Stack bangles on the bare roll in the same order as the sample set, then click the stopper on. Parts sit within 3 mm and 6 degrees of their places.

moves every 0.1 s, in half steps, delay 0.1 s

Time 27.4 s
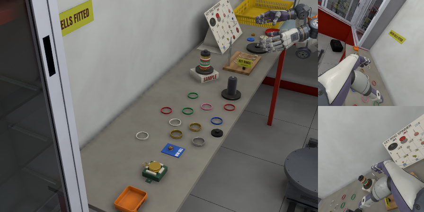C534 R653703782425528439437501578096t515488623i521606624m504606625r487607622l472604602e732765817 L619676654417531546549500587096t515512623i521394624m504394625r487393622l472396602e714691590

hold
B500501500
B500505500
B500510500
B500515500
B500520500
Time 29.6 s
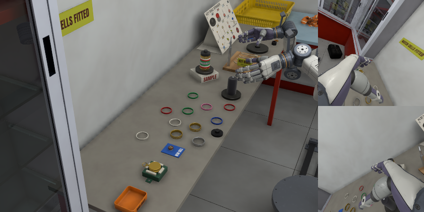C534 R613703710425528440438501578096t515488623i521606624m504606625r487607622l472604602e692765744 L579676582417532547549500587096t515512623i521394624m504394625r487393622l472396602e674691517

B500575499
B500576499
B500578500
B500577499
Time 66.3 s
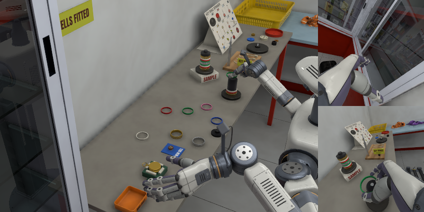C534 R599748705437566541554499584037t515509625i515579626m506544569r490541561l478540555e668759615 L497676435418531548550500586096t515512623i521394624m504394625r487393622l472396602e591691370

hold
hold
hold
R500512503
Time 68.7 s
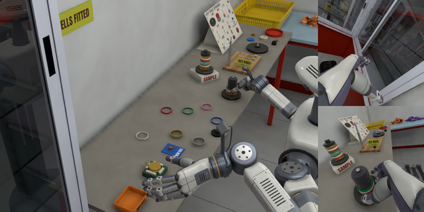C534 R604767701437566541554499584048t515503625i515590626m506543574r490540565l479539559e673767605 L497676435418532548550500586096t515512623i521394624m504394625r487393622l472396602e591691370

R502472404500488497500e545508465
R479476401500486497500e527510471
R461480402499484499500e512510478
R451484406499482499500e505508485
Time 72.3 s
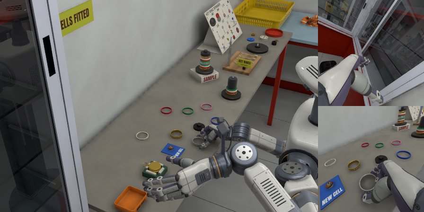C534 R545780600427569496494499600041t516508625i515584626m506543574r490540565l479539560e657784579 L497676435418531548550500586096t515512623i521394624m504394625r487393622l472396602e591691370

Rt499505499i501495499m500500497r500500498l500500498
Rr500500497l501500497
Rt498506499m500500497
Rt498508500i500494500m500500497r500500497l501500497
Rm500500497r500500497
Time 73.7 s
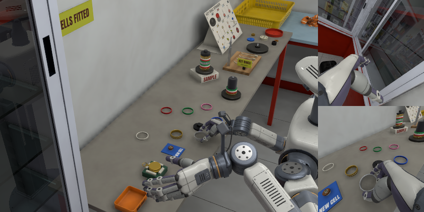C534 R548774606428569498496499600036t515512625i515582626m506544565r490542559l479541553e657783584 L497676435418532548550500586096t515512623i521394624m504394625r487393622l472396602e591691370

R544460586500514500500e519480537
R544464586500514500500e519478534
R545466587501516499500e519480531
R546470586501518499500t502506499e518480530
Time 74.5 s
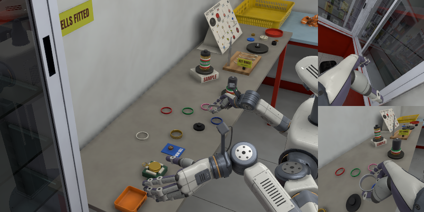C534 R567759643429569514519499598036t517512624i515582626m506544565r490542558l479541553e664774598 L497676435418531548550500586096t515512623i521394624m504394625r487393622l472396602e591690370

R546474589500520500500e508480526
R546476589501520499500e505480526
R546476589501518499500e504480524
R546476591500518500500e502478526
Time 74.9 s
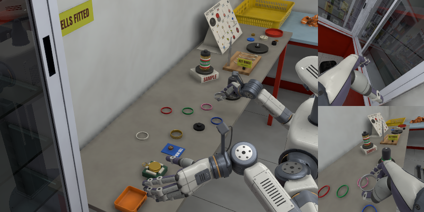C534 R577754662432569524532499595036t517512624i515582626m506544565r490542558l479541553e666770603 L497676435418531548550500586096t515512623i521394624m504394625r487393622l472396602e591691370

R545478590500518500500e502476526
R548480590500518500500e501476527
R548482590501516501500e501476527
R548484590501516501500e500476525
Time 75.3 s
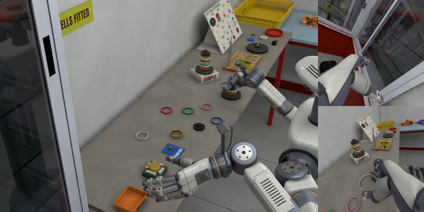C534 R587750681436569532544499590036t517512624i515582626m506544565r490542558l479541553e666765609 L497676435418531548550500586096t515512623i521394624m504394625r487393622l472396602e591691370

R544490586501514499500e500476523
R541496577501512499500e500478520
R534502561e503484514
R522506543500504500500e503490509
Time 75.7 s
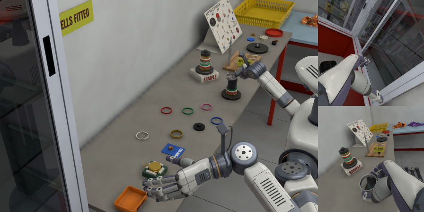C534 R597747700439569538552499585036t517512624i515582626m506544565r490542558l479541553e667760614 L497676435418532548550500586096t515512623i521394624m504394625r487393622l472396602e591691370

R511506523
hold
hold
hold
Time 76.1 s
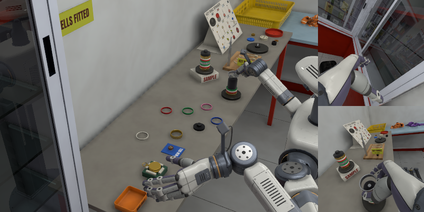C534 R600748706440569539554499584036t517512624i515582626m506544565r490542558l479541553e667759615 L497676435418531548550500586096t515512623i521394624m504394625r487393622l472396602e591691370

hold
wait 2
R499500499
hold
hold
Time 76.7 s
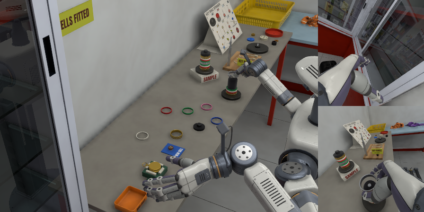C534 R600749705440569539554499584036t517512624i515582626m506544565r490542558l479541553e667759615 L497676435418531548550500586096t515512623i521394624m504394625r487393622l472396602e591691370

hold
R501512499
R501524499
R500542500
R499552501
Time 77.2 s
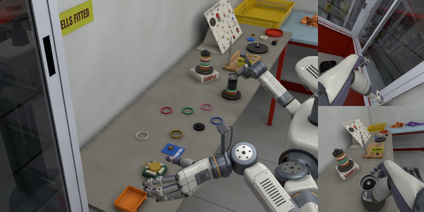C534 R600752705440569539554499584036t517512624i515582626m506544565r490542558l479541553e667760614 L497676435418532548550500586096t515512623i521394624m504394625r487393622l472396602e591691370

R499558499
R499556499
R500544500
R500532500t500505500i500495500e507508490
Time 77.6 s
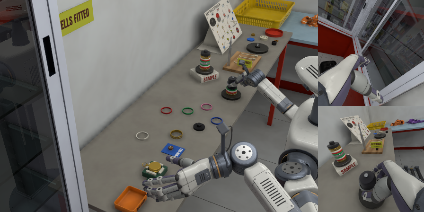C534 R599764705440569539554499584036t517512624i515582626m506544565r490542558l479541553e667764609 L497676435418532548550500586096t515512623i521394624m504394625r487393622l472396602e591691370

R500518500t500502500i500498500
R500506500t500499500i500501500
R501502499t500497500i500503500
Rt500495500i500505500
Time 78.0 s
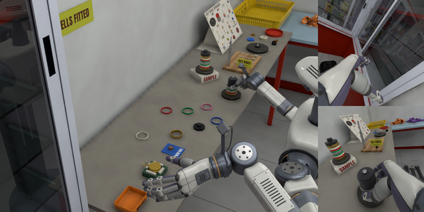C534 R599767705440569540554499584038t517511624i515583626m506544565r490542558l479541553e668766608 L497676435418531548550500586096t515512623i521394624m504394625r487393622l472396602e591691370

Rt499492500i500507500m500499504r500499503l500499502
R501500499t499494500i500505500m500500506r500499505l500500503
Rt499497500m500500506l500499503
Rm500500505r500500504l500500503
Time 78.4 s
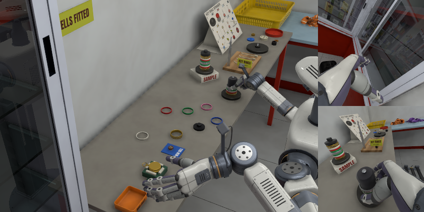C534 R600767705440569539554499584048t516504624i515590626m506544570r490540562l478540555e668766608 L497676435418532548550500586096t515512623i521394624m504394625r487393622l472396602e591691370

R503498497
R514492486r500500502l500500502
R529486469
R528484440500498500500r500500501
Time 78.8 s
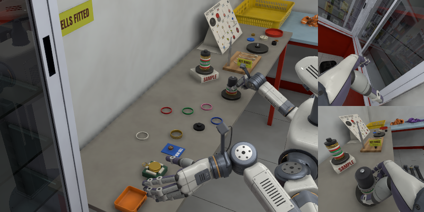C534 R602766703440569540554499584048t515503624i515590626m506544574r490540565l478540558e670766607 L497676435418532548550500586096t515512623i521394624m504394625r487393622l472396602e591691370

R516486415500494500500e542518457
R489494405501492501500l501499501e529520458
R462502406500490503500e509524463
R438506413499488501500e488524476
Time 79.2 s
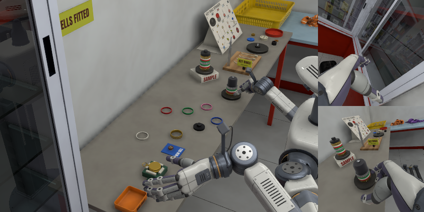C534 R603764685438569538550498586048t515503624i515590626m506544574r490540566l479539559e677770599 L497676435418531548550500586096t515512623i521394624m504394625r487393622l472396602e591690370

R424506424500488500500e473518487
R412506435501488501500e459516495
R406506443500486503500e450514500
R403506451499486501500e442512503
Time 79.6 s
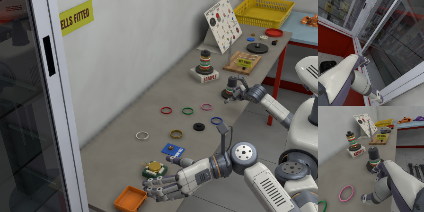C534 R586765670434568532543498590048t515503624i515590626m506544574r490540566l479539559e672774596 L497676435418531548550500587096t515512623i521394624m504394625r487393622l472396602e591691370

R400506460500486500500e436508506
R396506473501488501500e428504509
R394506485500488503500e425500511
R395508498500490503500e421494513
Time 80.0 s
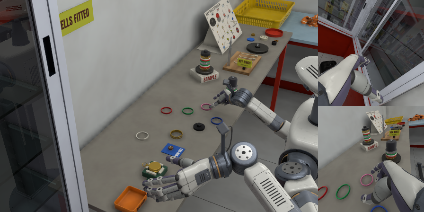C534 R565766662431567526534499594048t515503624i515590626m506544574r490540566l479539559e658776597 L497676435418532548550500587096t515512623i521394624m504394625r487393622l472396602e591691370

R399514508500490500500
R423524510
R449530508500496500500
R476522504
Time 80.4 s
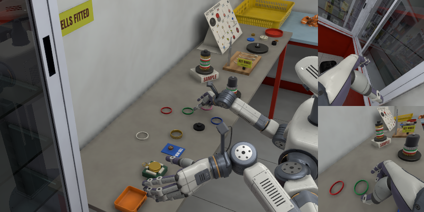C534 R546770663430567522529499596048t515503624i515590626m506544574r490540566l479539559e643774599 L497676435418532548550500587096t515512623i521394624m504394625r487393622l472396602e591691370

hold
R500500500
hold
R499502501
R490508504
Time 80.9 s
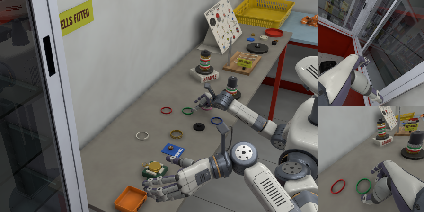C534 R544772664429567522528499596048t515503624i515590626m506544574r490540566l479539559e641775598 L497676435418531548550500586096t515512623i521394624m504394625r487393622l472396602e591691370

R479516507
R470524509
R470528509
R477528508
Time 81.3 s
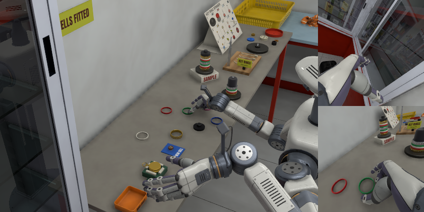C534 R539776665429567522528499596048t515503624i515590626m506544574r490540566l479539559e638774598 L497676435418531548550500587096t515512623i521394624m504394625r487393622l472396602e591691370

R487524504
R496518501
R500512500t500506500i500495500
Rt500502500i500499500
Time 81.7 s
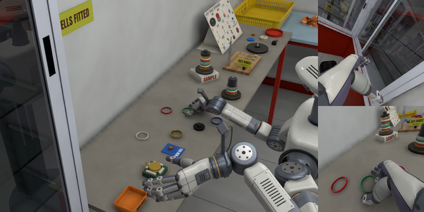C534 R537780666429567522528499596048t515504624i515590626m506544574r490540566l479539559e635774597 L497676435418531548550500586096t515512623i521394624m504394625r487393622l472396602e591691370

R500504500t499506500i500496500m500500498r500500498l500500499
Rt499505500i500496500m500500497r500500497l500500498
Ri500496500m500500497l500500497
Rt499505500i500496500m500500497r500500497
Rt498505500i500496500m500500497l500501498
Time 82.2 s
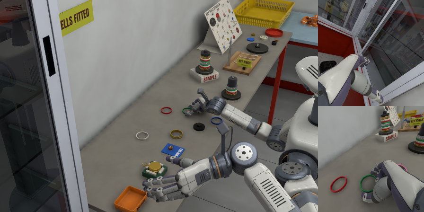C534 R537780666429567522528499596040t517509624i515584626m506544571r490540564l479539557e635775597 L497676435418531548550500586096t515512623i521394624m504394625r487393622l472396602e591691370

R500504500t498505500r500501498
Rt498505500i500496500r500501498l500501499
R500504500500500500500m500500499
hold
R501502501
R503490503e505494509
R510476507e507492516
